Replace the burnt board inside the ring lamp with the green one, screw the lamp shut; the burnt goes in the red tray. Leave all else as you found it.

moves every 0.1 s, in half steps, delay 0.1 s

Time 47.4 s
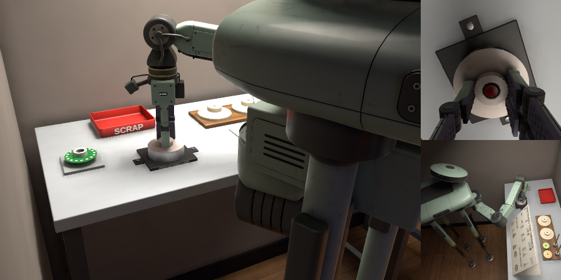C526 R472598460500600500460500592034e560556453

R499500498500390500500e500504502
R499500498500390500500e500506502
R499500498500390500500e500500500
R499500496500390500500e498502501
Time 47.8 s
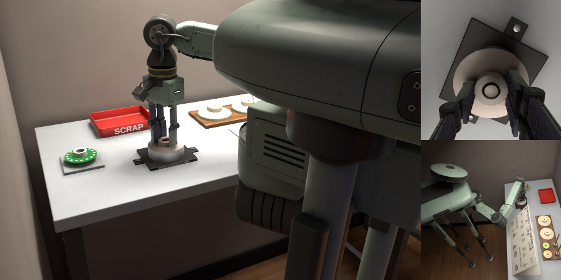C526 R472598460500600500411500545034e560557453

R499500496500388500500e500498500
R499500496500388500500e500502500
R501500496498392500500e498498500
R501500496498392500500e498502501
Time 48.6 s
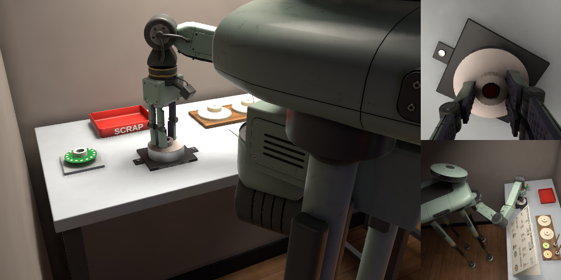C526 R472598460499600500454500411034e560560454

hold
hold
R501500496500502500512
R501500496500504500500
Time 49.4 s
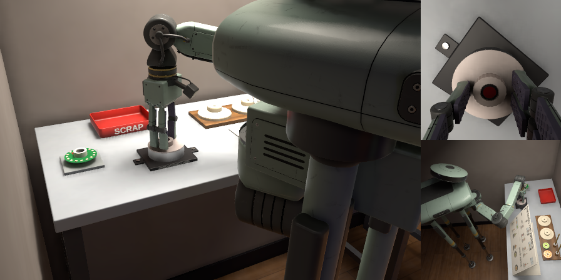C526 R472598459500600500446500416046e560557453

R500498500500606500500
R500498500500610500500e508450477
R500500500500610502500
R500500500500614500500e504482491
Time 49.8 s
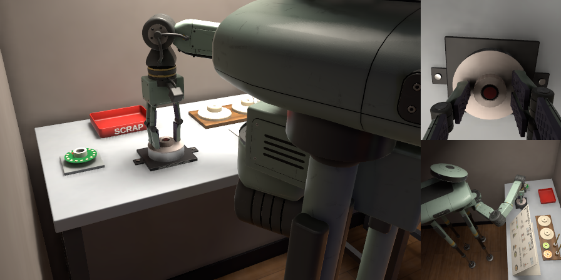C526 R472598459500600500402500480046e561548449

R500500500500612500500e501506502
R500500502500610502500e502504500
R502500500500610500500e501508502
R500500500500614500500e500496498
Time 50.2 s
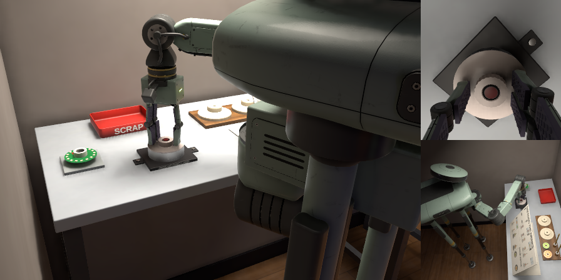C526 R472598459500600500413500550046e561548449

R498500500500612500500e502500500
R500500500500612500500e502500500
R500500500500612502500e501506502
R500500500500610500500e503496497
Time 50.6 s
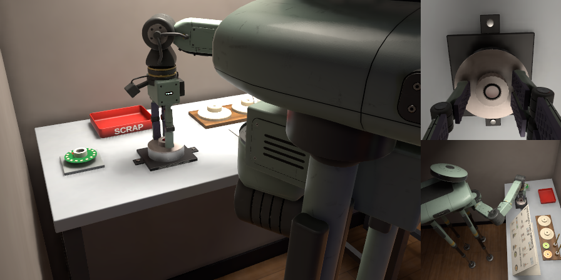C526 R472598459500600500478500598046e561548449

R500500500500610500500e500498498
R500500500500610500500e500504502
R500500500500610500500e502500500
R500500500500612500500e499506504
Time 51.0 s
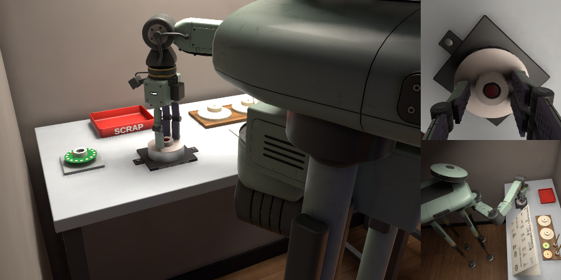C526 R472598459500600500563500577046e561548449

R500500500500612500500e500496498
R500500500500610502500e502500499
R500500500500610500500e504500499
R500500500500604500500e499506504
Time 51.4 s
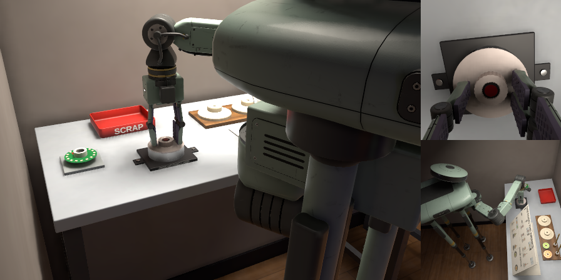C526 R472598459500600500599500516046e561548449

R500500500500584500500
R500500500500552500460
R500500500500526500460
R500500500500510500460
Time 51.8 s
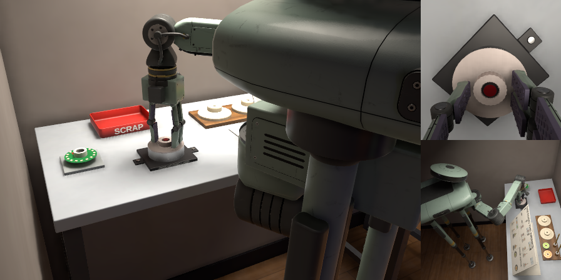C526 R472598459500600500593500463038e561546448

R500500500500502500462
R502500499500494500500
R502500499500458500500
R502500499500416500500e497544520
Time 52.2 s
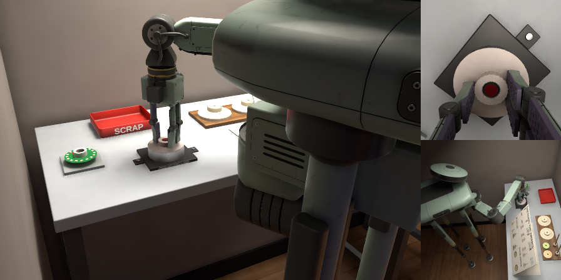C526 R472598459500600500596500473034e561548449

R502500500500396500500
R502500500500392500500
R500500500500392498500e497524512
R500500500500396498500e497508505
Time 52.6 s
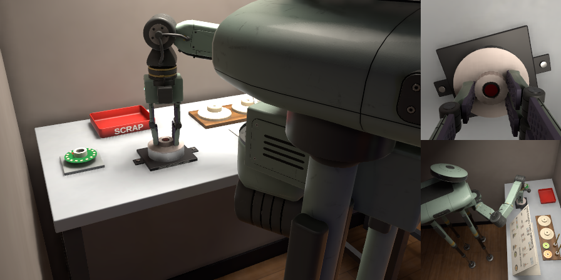C526 R472598459500600500592500539034e560556453

R500500500500396498500e498496500
R500500500500392500500e498498500
R500500500500392500500e500494498
R498500500502394500500e500498500
